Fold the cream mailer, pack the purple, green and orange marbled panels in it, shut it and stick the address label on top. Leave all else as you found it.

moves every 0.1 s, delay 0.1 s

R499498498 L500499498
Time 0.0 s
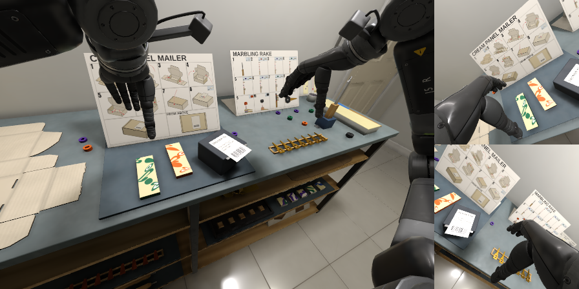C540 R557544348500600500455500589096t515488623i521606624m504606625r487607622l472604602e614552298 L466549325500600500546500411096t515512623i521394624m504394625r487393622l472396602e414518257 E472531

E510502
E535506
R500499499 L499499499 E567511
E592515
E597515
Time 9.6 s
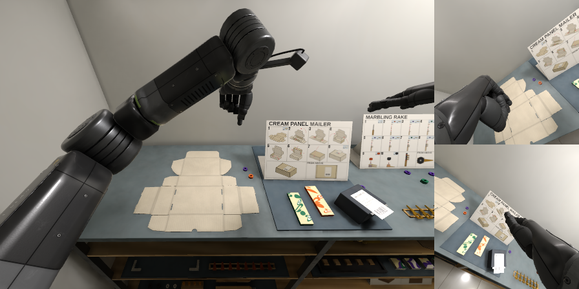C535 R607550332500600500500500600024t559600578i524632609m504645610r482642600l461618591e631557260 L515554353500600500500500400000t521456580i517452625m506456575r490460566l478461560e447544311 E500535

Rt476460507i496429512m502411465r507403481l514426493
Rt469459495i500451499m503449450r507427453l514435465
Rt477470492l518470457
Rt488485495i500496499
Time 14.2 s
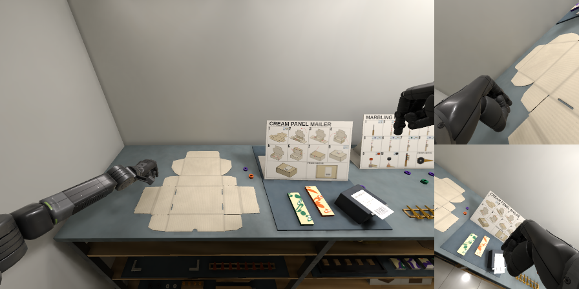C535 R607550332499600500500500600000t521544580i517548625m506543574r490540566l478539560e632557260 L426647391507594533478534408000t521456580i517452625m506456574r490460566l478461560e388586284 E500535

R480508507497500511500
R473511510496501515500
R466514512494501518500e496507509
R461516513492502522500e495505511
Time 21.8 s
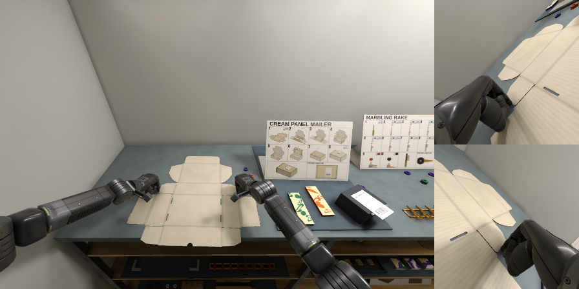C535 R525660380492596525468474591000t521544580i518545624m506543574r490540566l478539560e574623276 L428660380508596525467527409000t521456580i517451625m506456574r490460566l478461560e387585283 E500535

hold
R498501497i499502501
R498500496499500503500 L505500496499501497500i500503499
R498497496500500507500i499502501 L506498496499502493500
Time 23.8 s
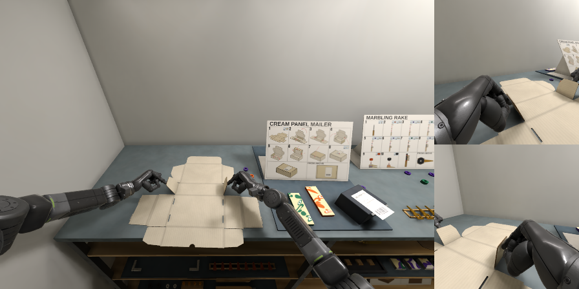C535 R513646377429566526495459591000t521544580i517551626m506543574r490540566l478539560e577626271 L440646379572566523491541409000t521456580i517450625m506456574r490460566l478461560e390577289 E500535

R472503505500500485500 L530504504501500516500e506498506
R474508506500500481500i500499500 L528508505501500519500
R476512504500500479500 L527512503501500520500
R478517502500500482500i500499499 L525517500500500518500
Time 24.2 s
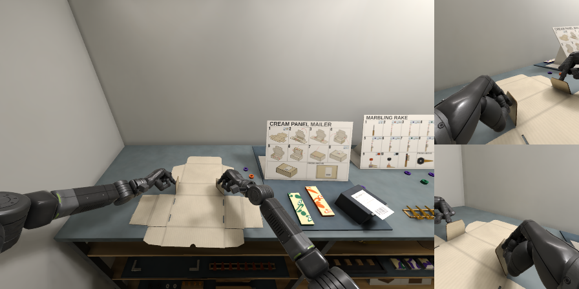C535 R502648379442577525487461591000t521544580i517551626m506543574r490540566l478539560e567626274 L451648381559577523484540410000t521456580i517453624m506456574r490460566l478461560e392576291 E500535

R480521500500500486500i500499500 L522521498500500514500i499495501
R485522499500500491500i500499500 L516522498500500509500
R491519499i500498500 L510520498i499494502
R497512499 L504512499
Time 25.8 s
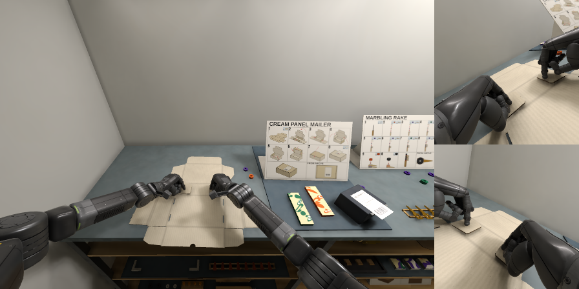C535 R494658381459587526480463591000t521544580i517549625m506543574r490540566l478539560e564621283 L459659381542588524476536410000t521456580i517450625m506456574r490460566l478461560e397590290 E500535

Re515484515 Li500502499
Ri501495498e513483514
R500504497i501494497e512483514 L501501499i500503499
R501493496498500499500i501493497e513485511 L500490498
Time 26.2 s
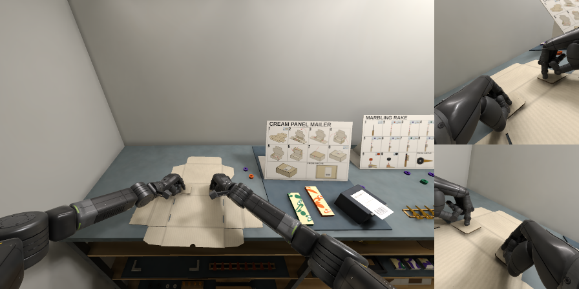C535 R494658381459587526480463591000t521544580i517548624m506543574r490540566l478539560e570614288 L459659381542588524476536410000t521456580i517451625m506456574r490460566l478461560e397590289 E500535

R502478494498500498500e516487507 L499475495499500501500i501503499
R502461487500500496500i502490496e519488504 L498459489500500504500i501503499
R501455478501500494500i500497499e520489502 L499455482501501506500
R498464466505499494500i499505503e518500492 L502463481502506507500
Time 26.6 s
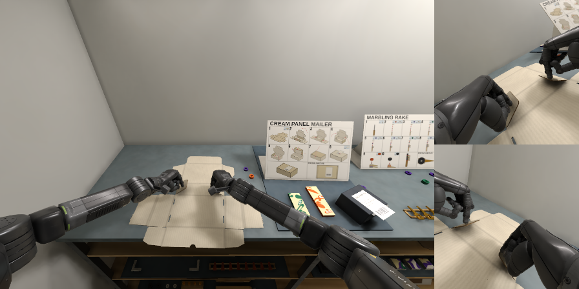C535 R494648377463589526478465591000t521544580i519539620m506543574r490540566l478539560e576609290 L459649378539589523475535410000t521456580i518454624m506456574r490460566l478461560e392589285 E500535

R496477460509498496500i498509504e515512483 L505476485502510506500
R495490462511498498500e511519477 L507489491502512504500
R496497469510498500500i499503501e507519478 L506497494501510502500
R496500474509498501500e504517480 L503500497501509502500e502480510
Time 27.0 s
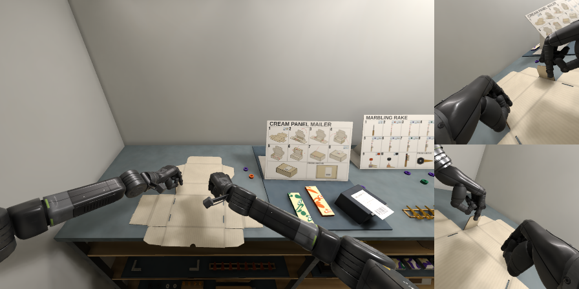C535 R493640364467587535475456586000t521544580i517547624m506543574r490540566l478539560e583612286 L460641374535591521461535415000t521456580i518454624m506456574r490460566l478461560e387581285 E500535

R496501475508498501500 L503500497501508502500
R494500470510499501500 L505501497502510502500
R492501459514498501500 L507500496503513502500
R490502449517497501500e500529453 L508501494503517502500
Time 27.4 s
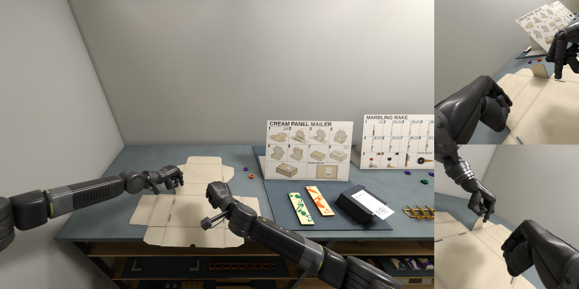C535 R491640356465583544474447580000t521544580i517547624m506543574r490540566l478539560e584619277 L460641373535592519452535420000t521456580i518454624m506456574r490460566l478461560e388576287 E500535

R490502445519497501500e499528447 L508500494504519503500
R490503445520497501500e496527441 L508501494504520503500
R491508447520497502500e494523441 L509502495504520503500
R493513452519497503500e497515449 L508502495504519503500
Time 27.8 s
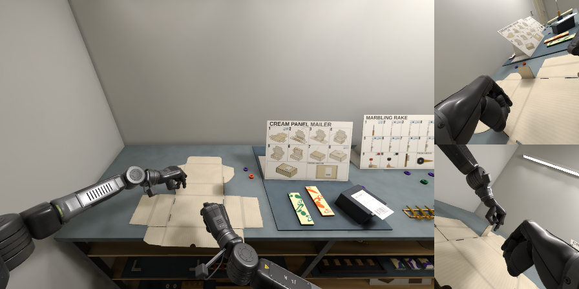C535 R487641334462568563472427562000t521544580i517547624m506543574r490540566l478539560e584630257 L464642371536592514431536438000t521456580i518454624m506456574r490460566l478461560e391588285 E500535

R494519457517496505500e503506468 L509501495504519503500
R495524462516496507500e505501485 L508501495503518503500
R497529467515496508500 L508502495503518503500
R497532471514495508500 L508502496503519503500
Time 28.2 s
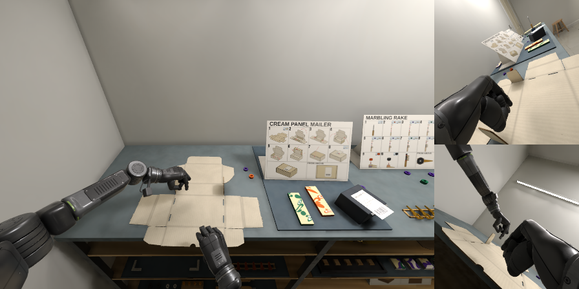C535 R484648319455549575475413542000t521544580i517547624m506543574r490540566l478539560e584634243 L467643369536593509416536459000t521456580i518454624m506456574r490460566l478461560e396591288 E500535

R498533479511496507500 L509502495503519504500
R498533488508497505500 L509504495503518504500
R499529499 L511514495503515503500
R499523508 L512526494502510502500
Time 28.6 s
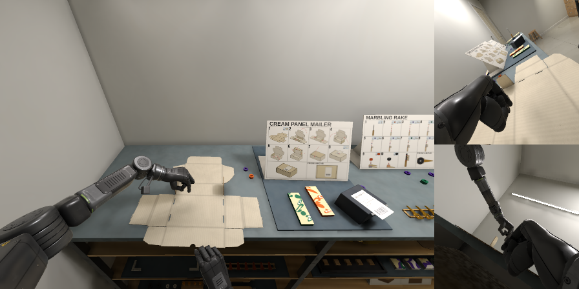C535 R483661312448534578481406529000t521544580i517547624m506543574r490540566l478539560e581634246 L470645367533594505407533482000t521456580i518454624m506456574r490460566l478461560e403592293 E500535

R498514515 L512534494501505501500
R498506518 L510534495
R499500513 L506528497
L503520498500500500500
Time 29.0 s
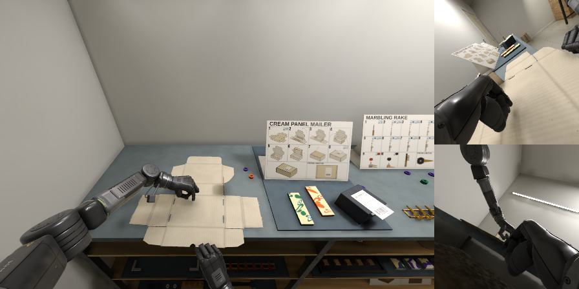C535 R482666317448534578481406528000t521544580i517547624m506543574r490540566l478539560e576635250 L474658365533594504406533489000t521456580i518454624m506456574r490460566l478461560e411597294 E500535

L500510499
hold
Li499499501
L500508499i499499501
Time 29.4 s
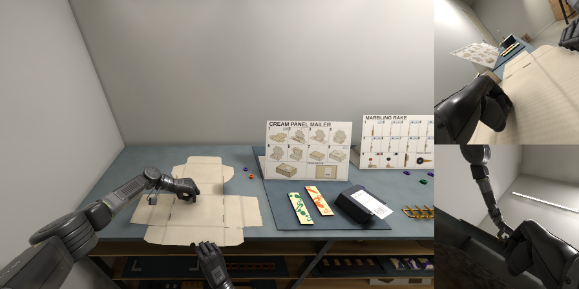C535 R482665319448534578481406528000t521544580i517547624m506543574r490540566l478539560e576635251 L474660366533594504407534489000t521456580i518455623m506456574r490460566l478461560e414599296 E500535

R500500501
Li499496501
hold
R500501502
R500501503 Li498493502
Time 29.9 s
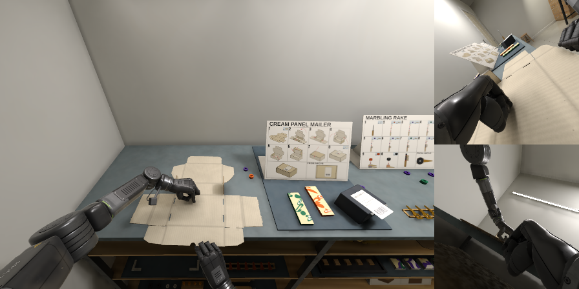C535 R482666319448534578481406528000t521544580i517547624m506543574r490540566l478539560e576635251 L474660366533594504406534489000t521456580i518456623m506456574r490460566l478461560e414599295 E500535

Li498492503
R500500501i500499500 Li498491503
Li499494502
Ri500501500 Li498493502
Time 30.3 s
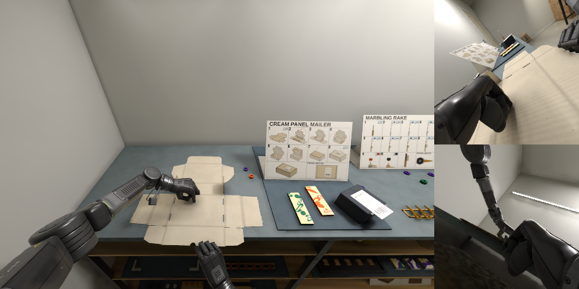C535 R482666319448534578481406528000t521544580i517547624m506543574r490540566l478539560e576635252 L474660366533594504406534489000t521456580i518455624m506456574r490460566l478461560e414599296 E500535

hold
L501509500i498492502
Ri500502501 L501510500
Ri500502501
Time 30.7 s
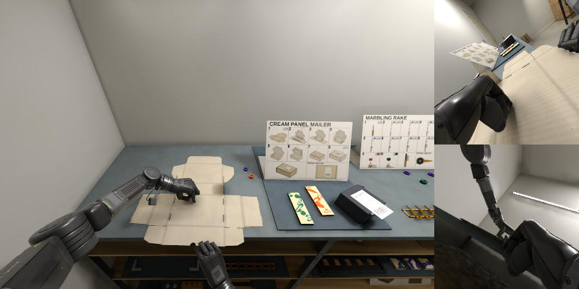C535 R482666319448534578481406528000t521544580i518546624m506543574r490540566l478539560e575635252 L474660366533594504406534489000t521456580i518454624m506456574r490460566l478461560e414599296 E500535

hold
Li498491503
hold
R501499502
R501490503498500499500 L502511500i498490503
R501479506496501498500 Li498490503
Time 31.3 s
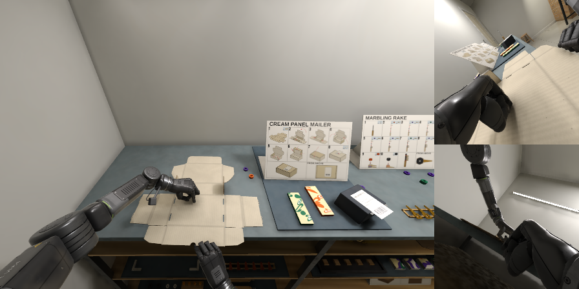C535 R482666319448535578480406529000t521544580i518548625m506543574r490540566l478539560e576635252 L474660366534594504407534489000t521456580i517454624m506456574r490460566l478461560e414599296 E500535

R501470510493503496500
R501469514492504495500i499503501 Li498490503
R501471519489504494500 L502511498
R501476521487503493500 L501512498
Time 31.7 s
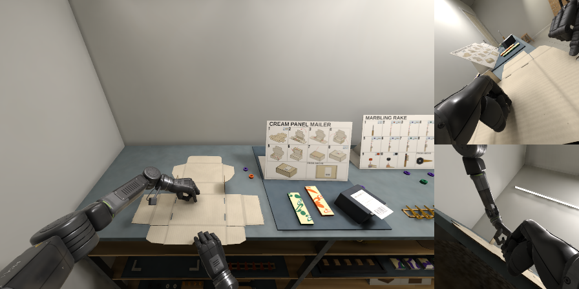C535 R482655323454545577476411538000t521544580i517548625m506543574r490540566l478539560e580634249 L474660366534594504407534489000t521456580i517449626m506456574r490460566l478461560e415599296 E500535

R500478526486503492500 Li498494501
R500482529486503492500
R500488531485503492500 Li499495501
R500494532485503492500 Li499497501
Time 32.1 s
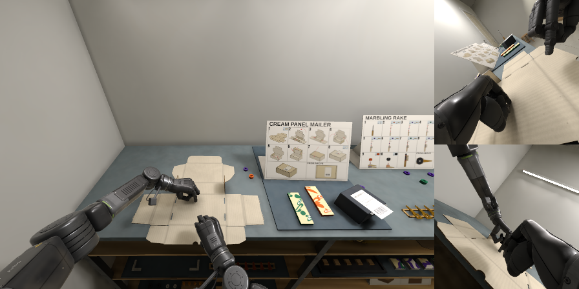C535 R482648333462563568470422555000t521544580i517548625m506543574r490540566l478539560e577636246 L474660366534594505407534489000t521456580i516447626m506456574r490460566l478461560e415600296 E500535

R500501532484503491500 Li499498501
R500507531484503491500 Li499498501
R500511528484504492500 L501513498
R500513523486503493500 Li499498500
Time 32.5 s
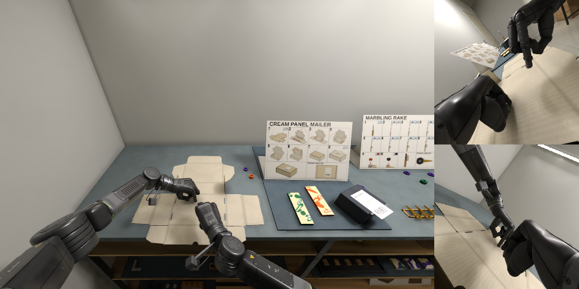C535 R482649344473579555464439570000t521544580i517548625m506543574r490540566l478539560e575631262 L474660366534594504407535489000t521456580i517449626m506456574r490460566l478461560e415600296 E500535

R500509515490502495500
R501505508 L501513498i499497501
R501501502 Li499500500
hold
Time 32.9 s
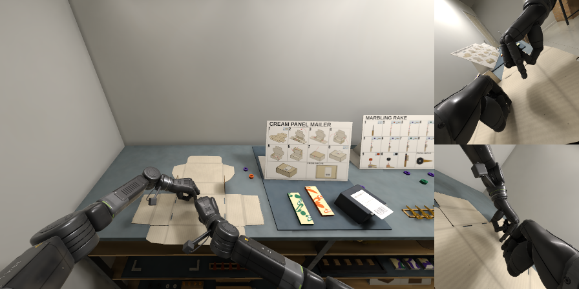C535 R482653348479586546463449578000t521544580i517548625m506543574r490540566l478539560e572628270 L474660366534594504407535489000t521456580i517449625m506456574r490460566l478461560e415600295 E500535

hold
Li500501500
R501500500 Li500501500
R504499489505499503500 Li500501499
R508498475512497507500 Li500503499
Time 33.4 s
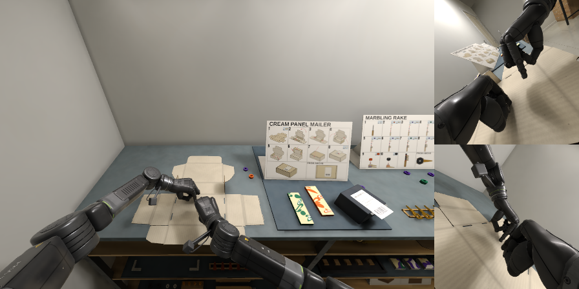C535 R482653348479586546463449578000t521544580i517548625m506543574r490540566l478539560e572628270 L474660366534594504407535489000t521456580i517450625m506456574r490460566l478461560e415600296 E500535

R511498463517496509500e519517448 Li500502499
R512497462518496510500 Li501505498
R510498464517496509500 Li501504498
R508501468515496509500e502511443 Li501505498
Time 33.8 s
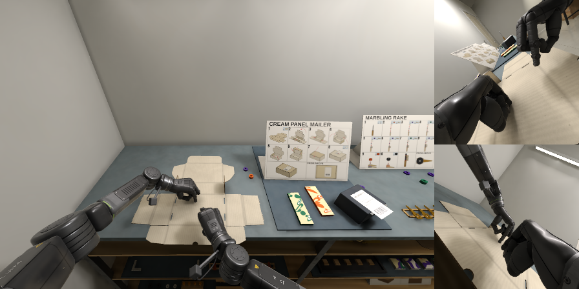C535 R485651337468573560466432565000t521544580i517548625m506543574r490540566l478539560e577633254 L474660366534594505407535489000t521456580i517450625m506456574r490460566l478461560e415600296 E500535

R506504471514496508500e505505461 Li501506498
R504508471514496508500e514498483 Li501507498
R503510471514496508500 Li501508497
R502513472515496509500 Li502509496
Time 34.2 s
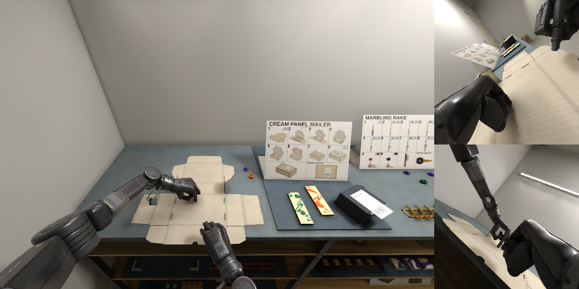C535 R487652325458556571472417549000t521544580i517548625m506543574r490540566l478539560e580636238 L475660367534594505407535489000t521456580i517451625m506456574r490460566l478461560e415600296 E500535

R501517474514496509500
R499523481511496507500 Li501507497
R498528491507497505500 Li501506497
R498525504 Li501507497
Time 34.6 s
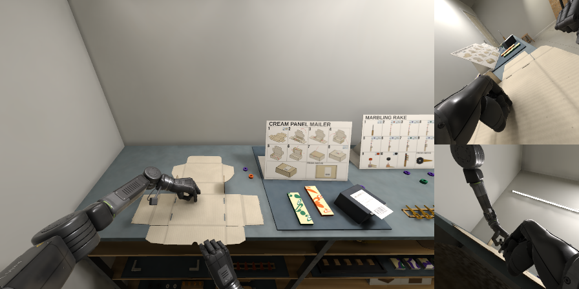C535 R487657314449537578479407531000t521544580i517548625m506543574r490540566l478539560e584634242 L475660366534594505407535489000t521456580i518453624m506456574r490460566l478461560e415600296 E500535

R498520512
R498507517499500499500 Li502512495
R497497518498500498500 Li501509496
R497483516496502497500 Li502510496
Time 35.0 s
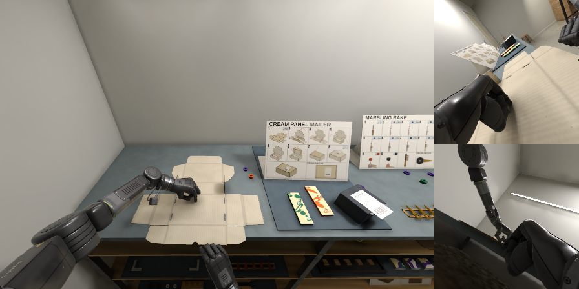C535 R486665317447534578481406528000t521544580i517548625m506543574r490540566l478539560e579635247 L475660366534594505407535489000t521456580i517452624m506456574r490460566l478461560e415600296 E500535

R498473513493503496500i500501500 Li502510495
R499468515490504494500
R499468521488504493500i499505502e495505477 Li502511495
R499474524488504493500i498509504 Li502509496
